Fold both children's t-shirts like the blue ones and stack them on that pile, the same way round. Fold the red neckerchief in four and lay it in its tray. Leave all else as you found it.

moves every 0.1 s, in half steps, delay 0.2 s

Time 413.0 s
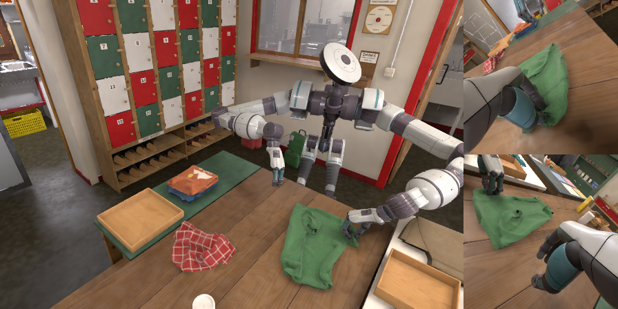C530 R563697518500600500499500400037t521529653i530587655m506587655e488659631 L641722452497600500595503469003t521454654i530431655m506431655e762646490

Lt500497499m500506500
Lt501493498m500502499
Lt501488497i499508498m500503498
Lt501484496i499510497m500503498
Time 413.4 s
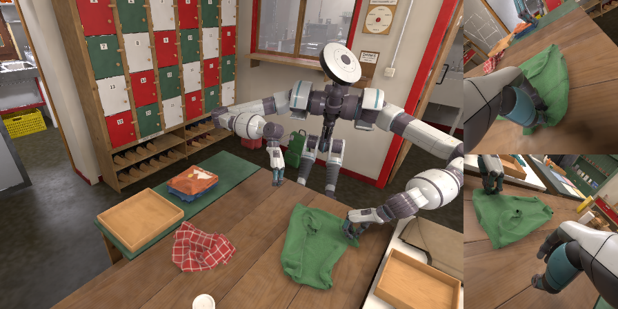C530 R563697518500600500499500400037t521529653i530587655m506587655e488659631 L640721452497600501595503468000t521455655i530435656m506435656e762646490

Lt501484496m500504498
L500504500
hold
L500506500
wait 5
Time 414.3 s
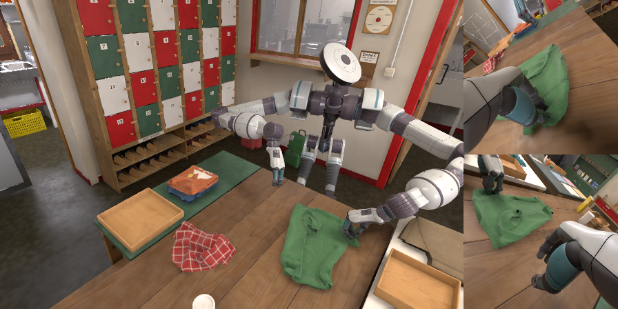C530 R563697518500600500499500400037t521529653i530587655m506587655e488659631 L640721452497600501595503469000t521453655i530434656m505435655e762646490

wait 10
L500502500501500498500
L500498500500500496500
L495490502498500490500
L492480503493500486500
L487472505493500482500
L482468507492500479500
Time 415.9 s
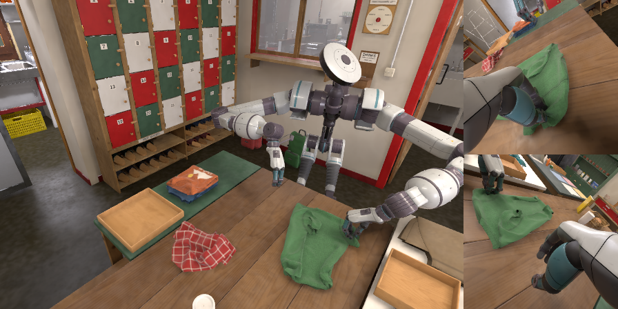C530 R563697517500600500499500400037t521529653i530587655m506587655e488659631 L640721452499600500595501469000t521453655i530434656m505435655e761645490

L475468509492500477500
L469470511492502477500e450464474
L466472514492502479500e448460473
L461472514490500478500
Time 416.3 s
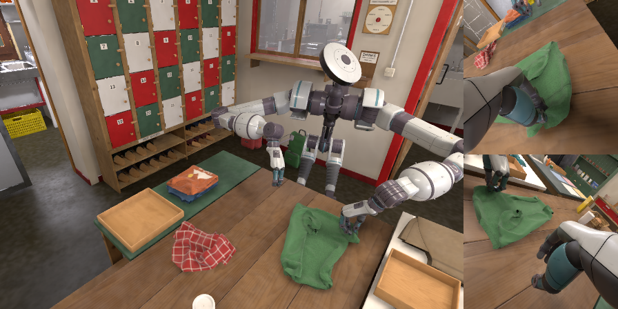C530 R563697518500600500499500400037t521529653i530587655m506587655e488659631 L637714453515599494594484469000t521453655i530434656m505436655e755639485

L460478518491500476500
L456476516492500479500
L453484517492500479500
L453488517492500479500
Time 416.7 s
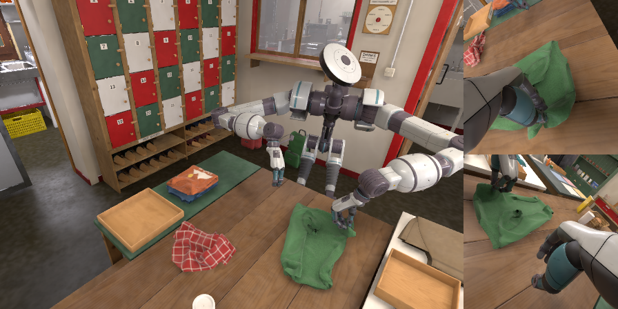C530 R563697517500600500499500400037t521529653i530587655m506587655e488660631 L630709456530595488590468470000t521453655i530434656m505436655e743632480

L453494519492500477500e417472481
L453496519492500477500e413472484
L451498518492500479500
L455506520492502479500
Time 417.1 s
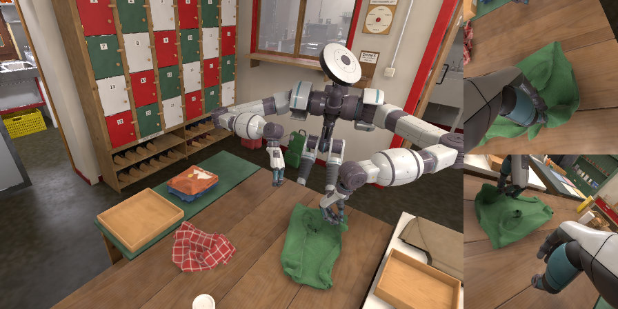C530 R563697518500600500499500400037t521529653i530587655m506587655e488660631 L622706459542589484585455472000t521453655i530434656m505436655e726627475

L458508517490502478500
L461512516490500478500
L464516513492500479500
L468520513492500479500e420496503
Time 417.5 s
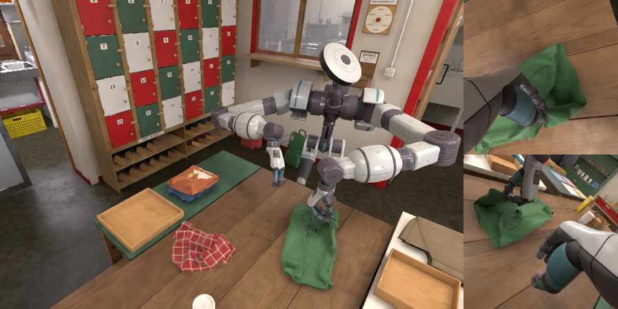C530 R563697517500600500499500400037t521529653i530587655m506587655e488659631 L612706463558579478575438475000t521453655i530434656m505436655e708623473

L476526511492502479500e426498505
L479526508492502479500e431498508
L484526506493500482500
L489524504492500483500
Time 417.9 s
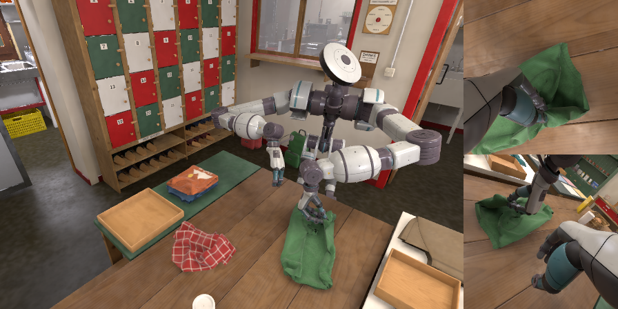C530 R563697517500600500499500400037t521529653i530587655m506587655e488659631 L606710465569567473564426480000t521453655i530434656m505436655e691623474

L495518502494500489500
L497510501496500494500
L500504500
L500502500500502500500
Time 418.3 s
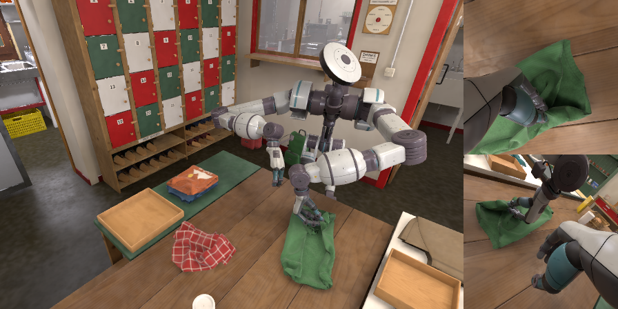C530 R563697518500600500499500400037t521529653i530587655m506587655e488659631 L604715466577557470554418484000t521453655i530435656m505436655e680624475

hold
hold
hold
L499502502499500497500
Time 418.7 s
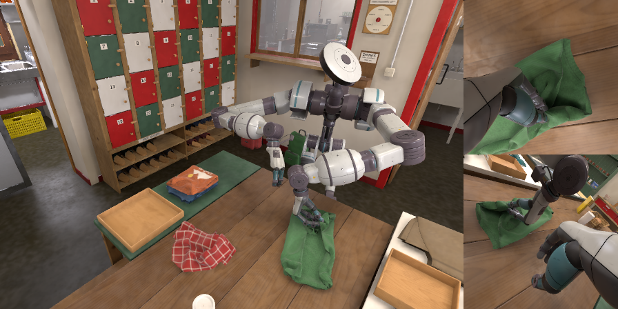C530 R563697517500600500499500400037t521529653i530587655m506587655e488659632 L604715466577556470554417484000t521453655i530435656m505436655e679624475

L497504503
L489506504499500493500
L488506503497500492500
L489506504497500492500
L492506503498500495500
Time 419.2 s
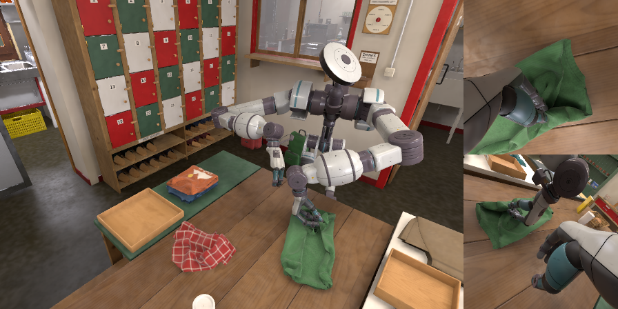C530 R563697518500600500499500400037t521529653i530587655m506587655e488659631 L603716466578554469552416484000t521453655i530435656m505436655e677625476

hold
L500502500498500499500
hold
hold
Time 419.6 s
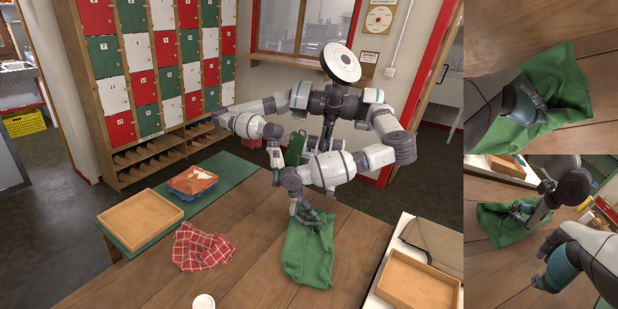C530 R563697518500600500499500400037t521529653i530587655m506587655e488659632 L601717467581550469548414485000t521453655i530435656m505436655e673626477

hold
Lt501490497i500506498m501499499
Lt501501498i500495499m500491500
Lt501509498i500488500m500486500
Lt501511498i499488498m500486500
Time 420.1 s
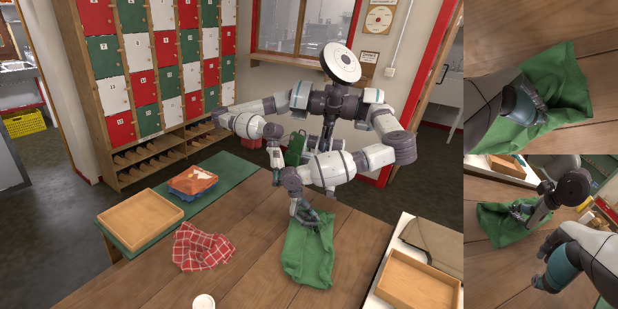C530 R563697518500600500499500400037t521529653i530587655m506587655e488659632 L601717467581550468548413486000t521453655i530434656m506435654e673626477

Lt500511499i499488499m500489500
Lt500505500i500495500m500490501
hold
L497502501m500491502
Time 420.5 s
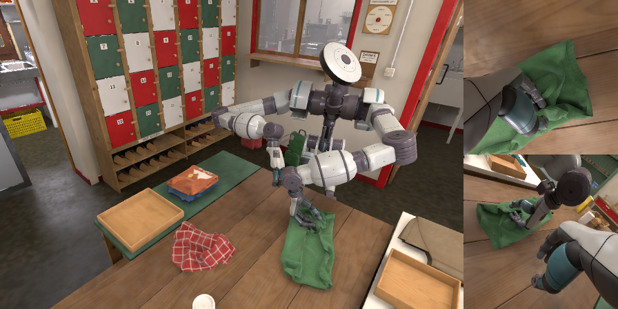C530 R563697518500600500499500400037t521529653i530587655m506587655e488659632 L602716467581550468548414486021t521464653i529421654m506424653e673626477

Lt500499500
L495504502m500492502
L495504502m500492502
L495504502m500492503
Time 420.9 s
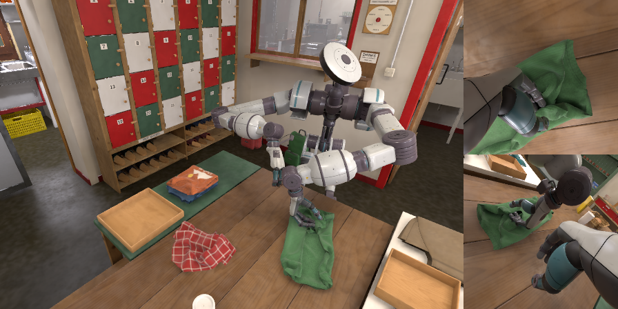C530 R563697518500600500499500400037t521529653i530587655m506587655e488659632 L601716467580550468549414486023t522464653i530420655m506421653e673625477

L495502502
L494502504
L495504502
hold
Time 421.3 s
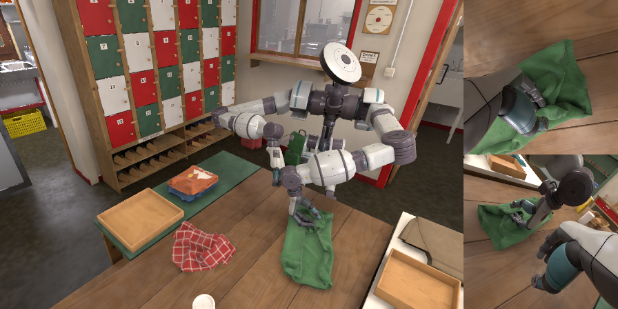C530 R563697518500600500499500400037t521529653i530587655m506587655e488659632 L600716467580550468549414486023t522463653i530420655m506420655e672625477

L497504501
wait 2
Lm500495502
L497504501t500502500i500498499m500493501
L489498504t500505500i500495499m500489501
L479488508i500495500
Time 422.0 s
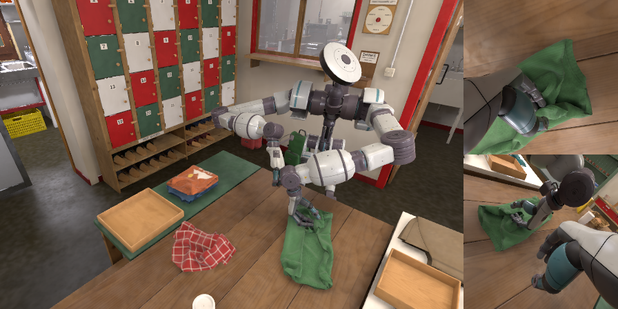C530 R563697518500600500499500400037t521529653i530587655m506587655e488659632 L600716467580550468549414486023t522463653i530420655m506420655e671626477

L473478512501498503500m500489501e482486505
L475470513501496509500e499478502
L487464510501492518500m499497500
L499462508502490527500m500505499
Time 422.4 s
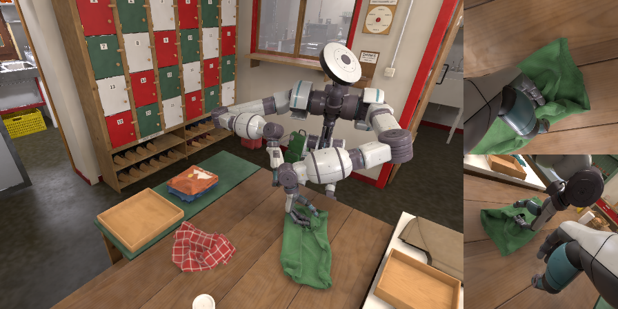C530 R563697517500600500499500400037t521529653i530587655m506587655e488659632 L596713469580551469550414486036t521468653i530415655m506409656e669624478

L509468508502488531500m500507499
L516470509501488533500m500507499
L518474510503488534500
L519476511504488532500e589494490
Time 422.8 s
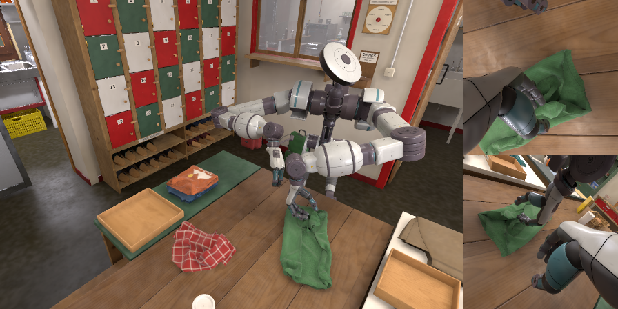C530 R563697518500600500499500400037t521529653i530587655m506587655e488659632 L595706471572564474564424490035t521468653i530415655m506412655e679620476

L523480512502486531500
L523482512501486533500
L526486511501488533500
L528488510502486531500
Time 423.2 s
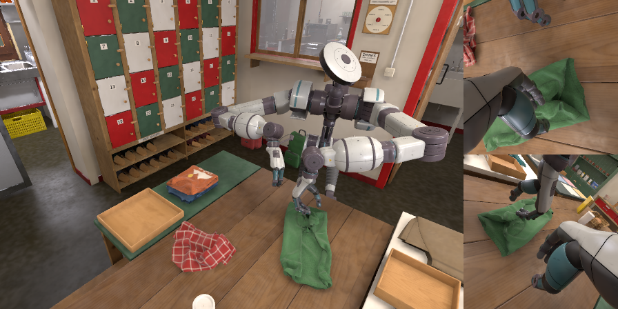C530 R563697518500600499499499400037t521529653i530587655m506587655e488659632 L598701474555581481583444497033t521469653i530415655m506415654e697619473

L528490512503482528500
L529494513503476523500
L530494511502474520500e570508510
L535494511500472520500e571506513
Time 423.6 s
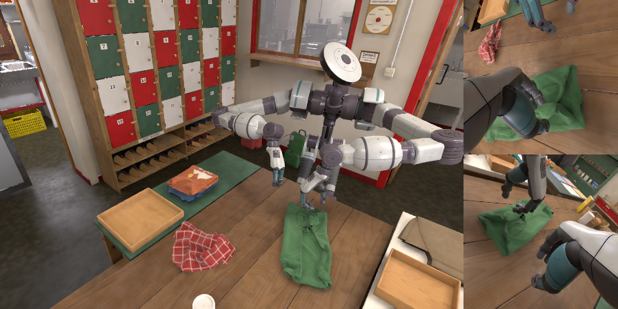C530 R563697517500600499499499400037t521529653i530587655m506587655e488659632 L603699477538592487593463506033t521468653i530415655m506415654e717622474

L539492510500472520500e574508516
L543494512502472520500e578512521
L546496513502472520500
L549496512502472520500
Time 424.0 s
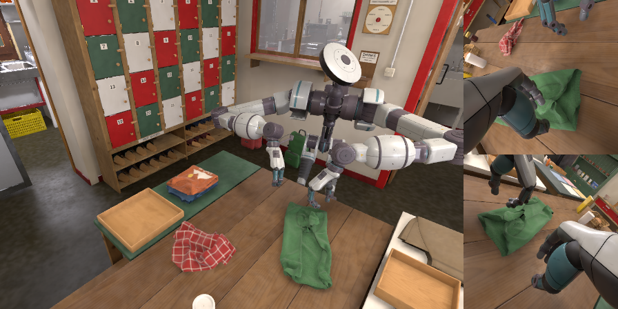C530 R563697517500600499499499400037t521529653i530587655m506587655e488659632 L609698479527596493594475523033t521469653i530415655m506415654e732624477

L551498513502474520500
L553496514500474520500
L551498513501476518500
L544500510501478513500
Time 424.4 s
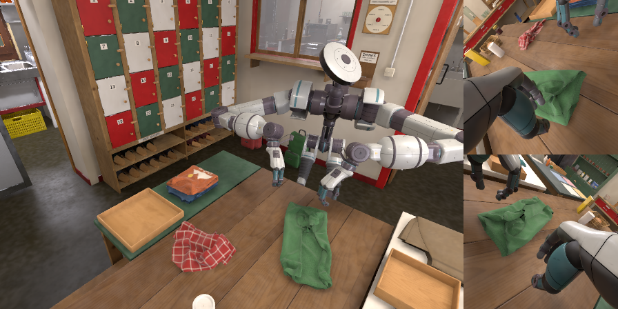C530 R563697517500600500499500400037t521529653i530587655m506587655e488659632 L620697482511599499589490544033t521469653i530415655m506415654e750628483

L532500507501484509500e544504523
L520502504501490507500
L508500501
hold
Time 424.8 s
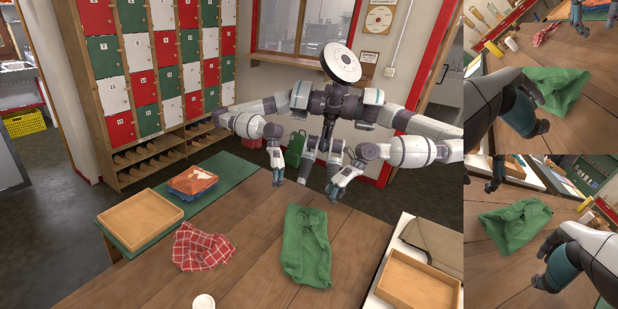C530 R563697518500600500499500400037t521529653i530587655m506587655e488659632 L628697485501600500583499556033t521469653i530415655m506415654e763631490

hold
hold
R508500491500498500500 L492500499500498500500t500502500i500498500m500498500
R522500479500496500500 L483502499498494499500
R541504461500492500500 L467506497497488501500
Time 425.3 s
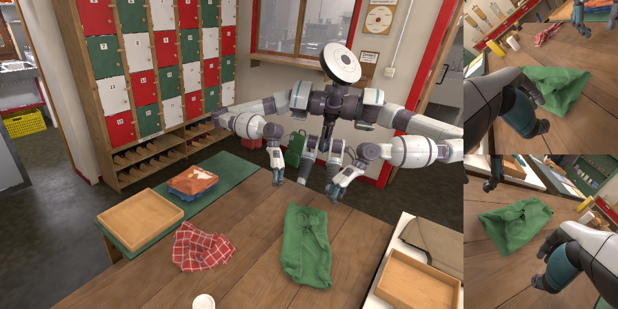C530 R563697517500600500499500400037t521529653i530587655m506587655e488659631 L629697485500600501582499557033t521469653i530415655m506415654e765631491

R553510447498490499500 L457512494497484501500
R562518442498488499500 L450518494497480501500
R563522444497488501500e526540420 L454526495497476503500
R558528457496488500500e524532439 L468532499497476503500
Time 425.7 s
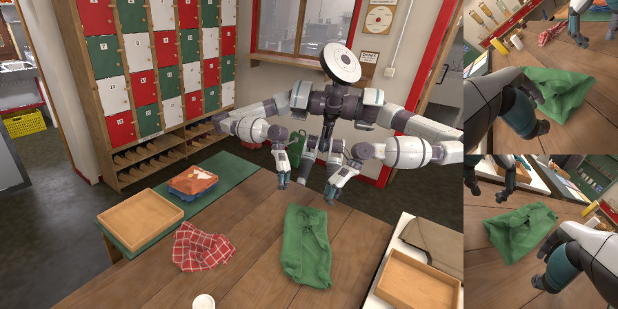C530 R570698510500600499504499400037t521529653i530587655m506587655e491666620 L622698484500600500578500563037t521470653i530413655m506413654e758633487

R548532469496490500500 L483536499497480503500e466524488
R536542483498494499500 L493540501497488501500e479520493
R525546491 L497540501
R517540496498498499500 L500536500
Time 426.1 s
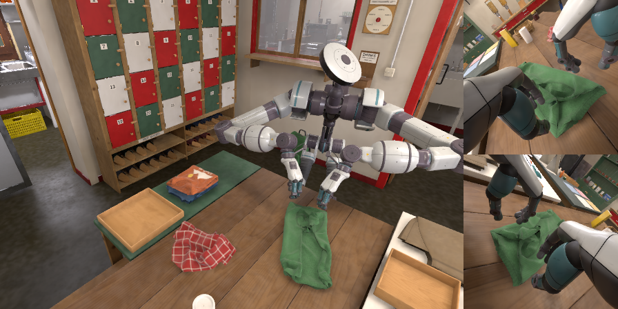C530 R582703501500600498513498401037t521529653i530587655m506587655e496673606 L615704483499600498566502575037t521470653i530413655m506413654e747638482

R509528499 L500524500
R504514502 L500510500
hold
hold
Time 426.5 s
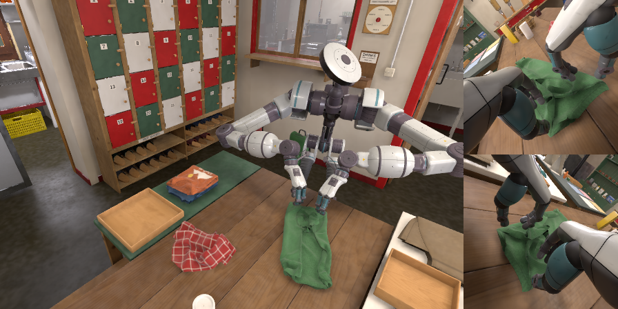C530 R586711499500600497514497401037t521529653i530587655m506587655e498678604 L615712483499600498565503576037t521470653i530413655m506413654e746642482

hold
R500508500 L500510500
R502524501 L500524500
R501538503 L500536500
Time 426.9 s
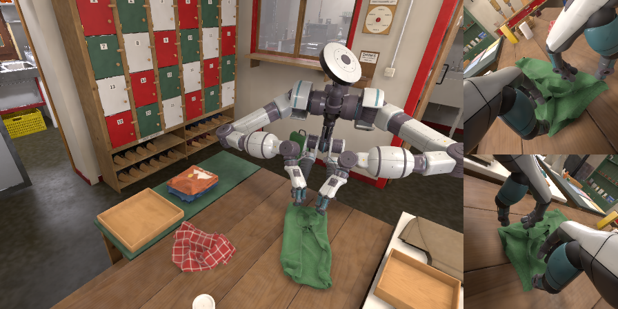C530 R586712499500600497514497401037t521529653i530587655m506587655e498679605 L615712483498600497565503576037t521470653i530413655m506413654e746642482

R501540503 L500540500
R501532503 L500532500
R502518501 L500518500
R500508500 L500508500
